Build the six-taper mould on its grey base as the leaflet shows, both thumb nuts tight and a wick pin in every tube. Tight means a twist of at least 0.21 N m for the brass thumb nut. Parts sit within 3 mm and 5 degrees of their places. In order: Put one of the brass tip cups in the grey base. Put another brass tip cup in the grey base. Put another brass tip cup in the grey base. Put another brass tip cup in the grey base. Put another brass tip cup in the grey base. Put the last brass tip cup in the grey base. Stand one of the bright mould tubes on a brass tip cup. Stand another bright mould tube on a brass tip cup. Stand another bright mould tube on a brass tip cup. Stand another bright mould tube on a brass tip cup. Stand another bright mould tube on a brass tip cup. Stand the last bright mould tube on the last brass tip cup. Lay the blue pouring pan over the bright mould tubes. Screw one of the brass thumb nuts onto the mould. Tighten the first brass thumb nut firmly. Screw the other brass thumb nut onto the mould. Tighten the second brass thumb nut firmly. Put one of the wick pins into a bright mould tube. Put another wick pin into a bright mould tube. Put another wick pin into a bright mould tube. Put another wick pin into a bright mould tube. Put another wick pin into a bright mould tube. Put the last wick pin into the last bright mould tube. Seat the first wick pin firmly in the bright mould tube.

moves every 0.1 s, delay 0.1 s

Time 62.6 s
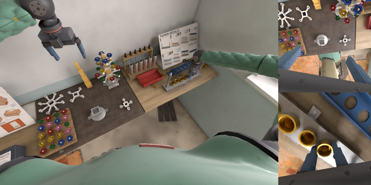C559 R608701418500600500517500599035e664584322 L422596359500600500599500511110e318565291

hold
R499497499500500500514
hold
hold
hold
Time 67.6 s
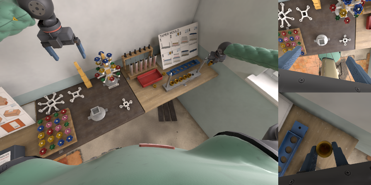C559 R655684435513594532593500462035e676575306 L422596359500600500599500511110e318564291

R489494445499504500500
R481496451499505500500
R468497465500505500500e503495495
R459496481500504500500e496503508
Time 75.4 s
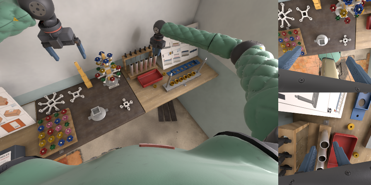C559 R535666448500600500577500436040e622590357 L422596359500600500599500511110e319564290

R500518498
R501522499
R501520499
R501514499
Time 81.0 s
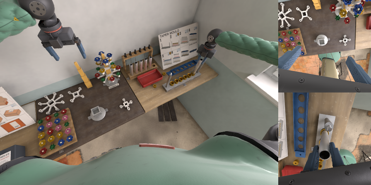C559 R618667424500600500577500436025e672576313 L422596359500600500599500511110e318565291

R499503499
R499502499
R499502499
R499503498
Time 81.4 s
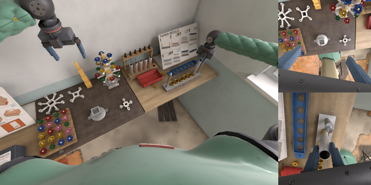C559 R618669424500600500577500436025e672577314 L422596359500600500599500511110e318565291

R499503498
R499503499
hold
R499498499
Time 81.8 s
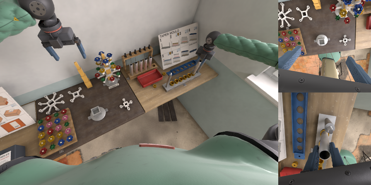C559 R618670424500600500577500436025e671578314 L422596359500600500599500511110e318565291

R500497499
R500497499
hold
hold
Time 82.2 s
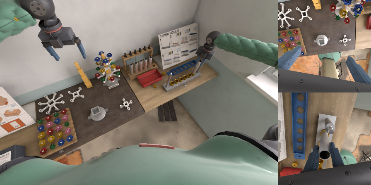C559 R618670424500600500577500436025e671578313 L422596359500600500599500511110e318565291

hold
R499497498500500500515
hold
hold
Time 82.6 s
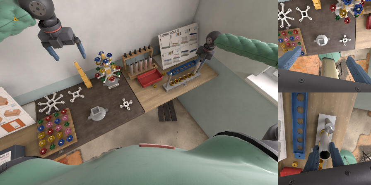C559 R618670424500600500577500436040e672578314 L422596359500600500599500511110e318565291

hold
R499497499
R499490499
R499481499
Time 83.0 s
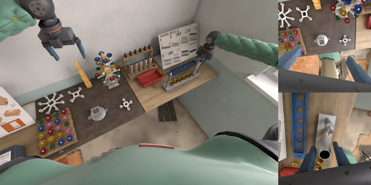C559 R618669424500600500577500436040e672577313 L422596359500600500599500511110e318565291

R497469499
R492461500
R478463504
R463472507
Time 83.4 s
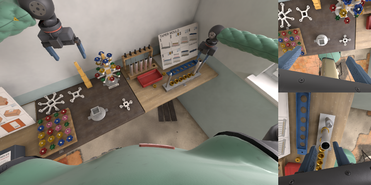C559 R616657424500600500577500436040e672574314 L422596359500600500599500511110e318565291

R452482510e477504533
R447489511
R444494512
R445497510
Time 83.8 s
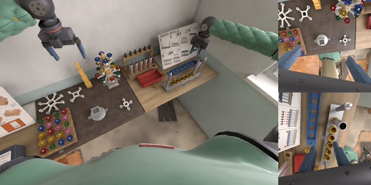C559 R596650429500600500577500436040e664576325 L422596360500600500599500511110e318565291

R444498510
R445498509
R445499509e462510535
R444500509e460509535
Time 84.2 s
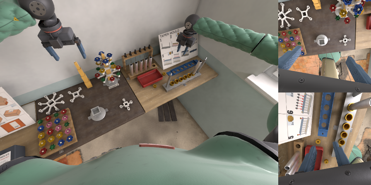C559 R573650434500600500577500436040e652581337 L422596359500600500599500511110e318564291

R444500510e458510534
R445502509e457511532
R446502509
R446505508
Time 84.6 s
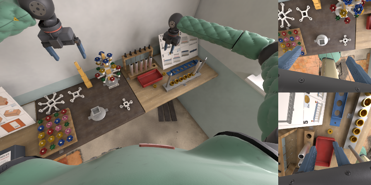C559 R550651438500600500577500436040e637584349 L422596359500600500599500511110e319564291

R448510507
R452516506
R464523505e460514517
R478526503
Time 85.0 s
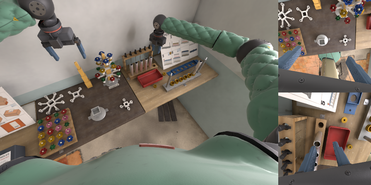C559 R528657442500600500577500436040e622589357 L422596359500600500599500511110e319564290

R491522500
R499516498
R502507499
R502501499
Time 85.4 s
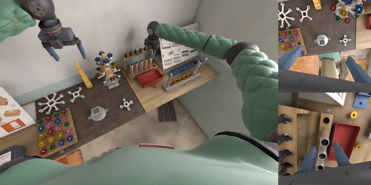C559 R525666442500600500577500436040e619593357 L423596359500600500599500511110e319564290

hold
hold
R501499499500499500500
R501499499
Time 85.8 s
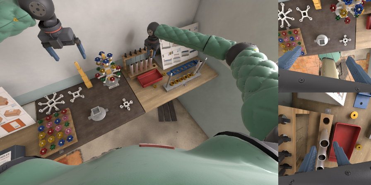C559 R524666442500600500577500436040e618593358 L422596359500600500599500511110e319565290

R501502500
R502508500
R503516500
R502521500
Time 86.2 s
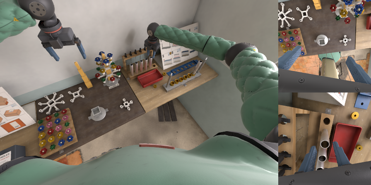C559 R525670443500600500577500436040e618595357 L423596359500600500599500511110e319564290

R501521499
R501516498
R501508499e490503504
hold
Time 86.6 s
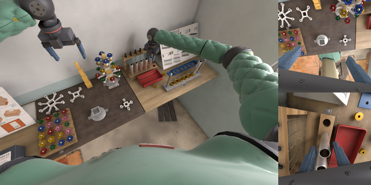C559 R525677443500600500577500436040e616598357 L422596359500600500599500511110e319565290

hold
hold
R501499499500500500460
R501499499
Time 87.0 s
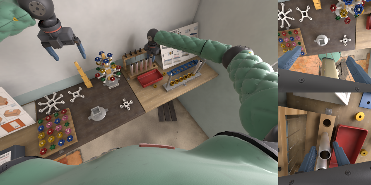C559 R525678443500600500577500436034e616597357 L423596359500600500599500511110e319564291

hold
hold
R501494499
R501487499
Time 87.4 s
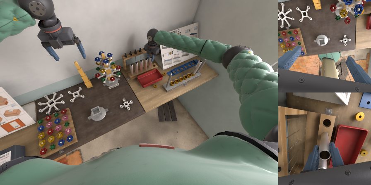C559 R525677443500600500577500436025e616597357 L422596359500600500599500511110e319564290

R501476498
R503464498
R511458496
R524462492
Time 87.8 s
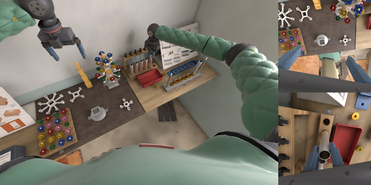C559 R526664442500600500577500436025e620592357 L423596359500600500599500511110e319564290

R537470489e526485491
R547478487e531485487
R550485485
R551489485
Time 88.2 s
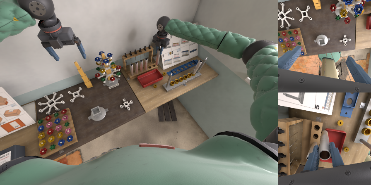C559 R544655437500600500577500437025e636585350 L423596359500600500599500511110e319564291

R551491485
R552494484
R552495484e529492477
R553494484e529489476
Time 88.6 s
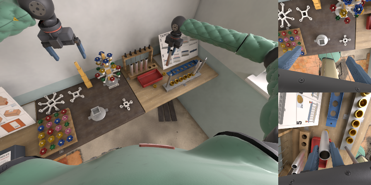C559 R565653431500600500577500436025e651582338 L422596359500600500599500511110e319564291

R552493484
R551496484
R552497484
R552499485
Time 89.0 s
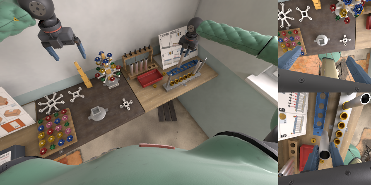C559 R587651425500600500577500437025e664577325 L422596359500600500599500511110e318564291

R550504485
R547511485e516494479
R535518488
R521525493
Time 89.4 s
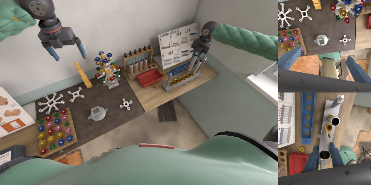C559 R607657419500600500577500436025e672574314 L422596359500600500599500511110e318565291

R509525496
R502518499
R499509499
R498502498
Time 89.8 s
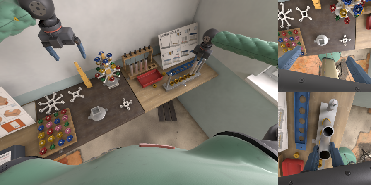C559 R609665419500600500577500437025e672577313 L422596359500600500599500511110e318565291

hold
hold
hold
hold
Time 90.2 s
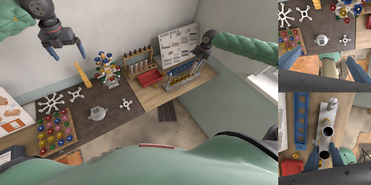C559 R609665419500600500577500436025e672577313 L422596359500600500599500511110e318564291

hold
R498500499
R497502499
R498503499
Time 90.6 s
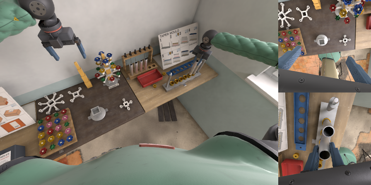C559 R608666419500600500577500436025e672577313 L422596359500600500599500511110e318565291

R499503498
R499503498
R499503498
R499503499
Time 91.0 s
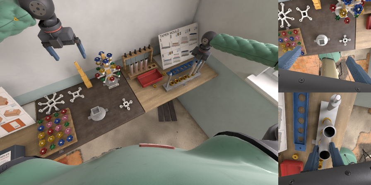C559 R608668419500600500577500437025e671578314 L422596359500600500599500511110e318565291

R500503499
R499503499
R499503499
R499503499
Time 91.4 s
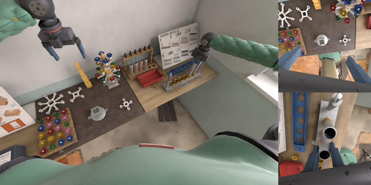C559 R608670419500600500577500436025e671579314 L422596359500600500599500511110e318565291

R499503498
R499503498
R499498499
R500497499
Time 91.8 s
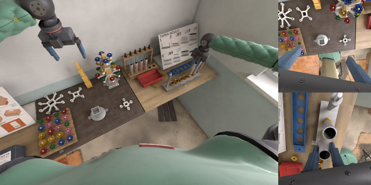C559 R608670419500600500577500436025e671579314 L422596360500600500599500511110e318565292

hold
hold
hold
hold
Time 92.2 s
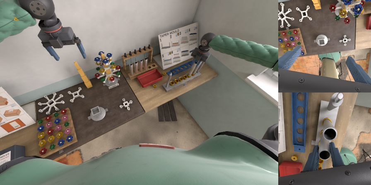C559 R608670419500600500577500436025e671579314 L422596359500600500599500511110e318565291

R499497499501500500515
hold
R499498499
hold
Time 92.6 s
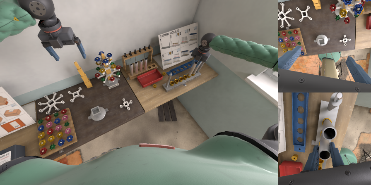C559 R608670419500600500577500437040e671579314 L422596359500600500599500511110e318565291

hold
hold
R499495498
R499488498
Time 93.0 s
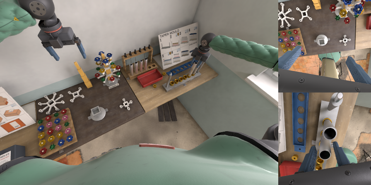C559 R608669419500600500577500437040e671579313 L422596359500600500599500511110e318565291

R499479499
R497468499
R490461501
R475465504
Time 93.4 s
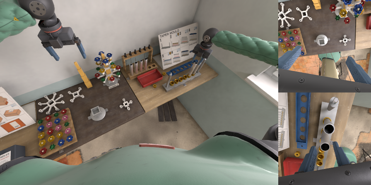C559 R606658419500600500577501436040e672576313 L422596359500600500599500511110e318565291

R460473508e481503528
R450483510e474507535
R445489512e470510537
R445496511e467514537
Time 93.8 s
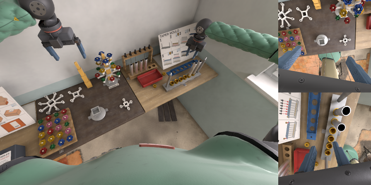C559 R588651424500600500577500436040e665577324 L422596360500600500599500511110e318565291

R445498511e465514537
R446499509e463514536
R445499509e461513536
R443499509e458513536
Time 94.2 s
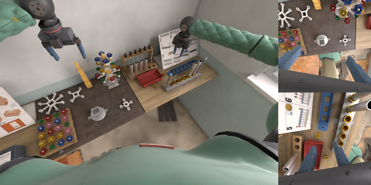C559 R564651428500600500577500437040e652582337 L422596359500600500599500511110e318564291

R445500510e457513534
R444500510501501500500e455512533
R444502509e454512531
R446503508e453511529
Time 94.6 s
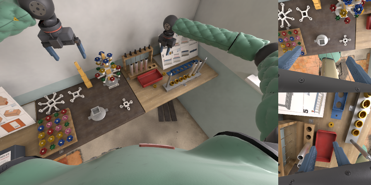C559 R538652433500600500577500436040e637586349 L422596359500600500599500511110e319564291

R447506508e452512527
R448511508e450513525
R453517507
R468523505
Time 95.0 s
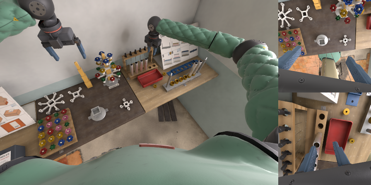C559 R518658437500600500577500436040e620590358 L423596359500600500599500511110e319564290

R481527502
R494522500
R500512499
R502505499
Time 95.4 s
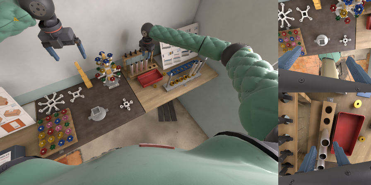C559 R515666438500600501577500436040e614595359 L423596359500600500599500511110e319564291

hold
hold
hold
hold
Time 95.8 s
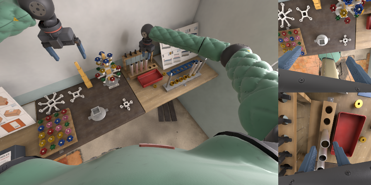C559 R514667438500600501577500436040e614595359 L422596359500600500599500511110e319564291

hold
R504499499
hold
hold
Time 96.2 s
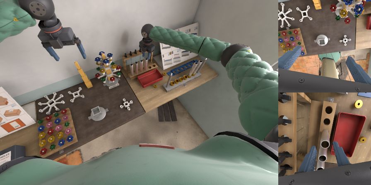C559 R515667438500600501577500436040e615595358 L423596359500600500599500511110e319564291

hold
hold
R500504498
R500511498
R501519498e489508502
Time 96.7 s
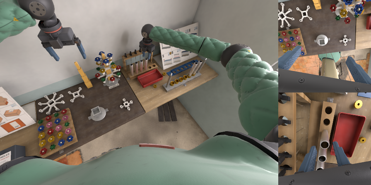C559 R515669438500600501577500436040e614597358 L423596359500600500599500511110e319564291

R502522499
R501518499
R501512499
R501504499
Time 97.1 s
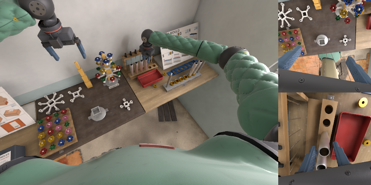C559 R515676437500600501577500436040e613599358 L423596359500600500599500511110e319564291

hold
hold
R501499499500500500460
hold
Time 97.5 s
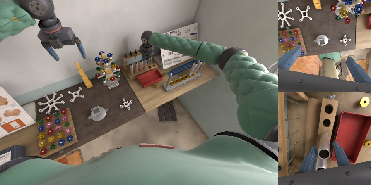C559 R515677437500600501577500436040e613599358 L423596359500600500599500511110e319564291

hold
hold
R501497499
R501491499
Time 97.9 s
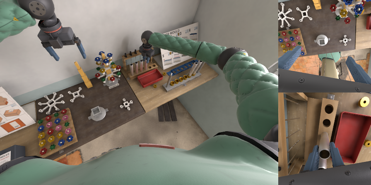C559 R515677437500600500577500436025e612599358 L423596359500600500599500511110e319564291

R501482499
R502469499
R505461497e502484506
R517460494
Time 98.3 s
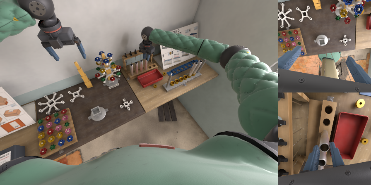C559 R516664437500600501577500436020e615595358 L423596359500600500599500511110e319564290

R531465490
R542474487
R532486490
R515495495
